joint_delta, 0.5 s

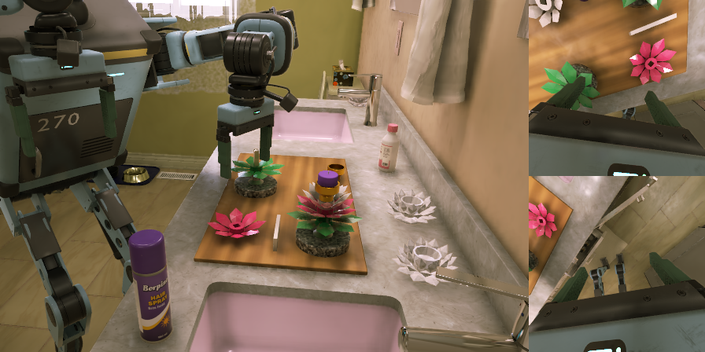R joints 148 39 -91 106 -68 98 -111, 470 -167 221, 0 0 -100, 0 -100 0, 110. L joints 138 30 -100 94 103 -87 68, 537 130 117, -1 0 -100, 8 -100 0, 106. Torso joints 310. Base. Camera 1077 -404 426, -62 67 -41, 73 68 2

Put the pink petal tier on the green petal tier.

R498500499501499499501500 L433366500339461526279500 T501 B500500500
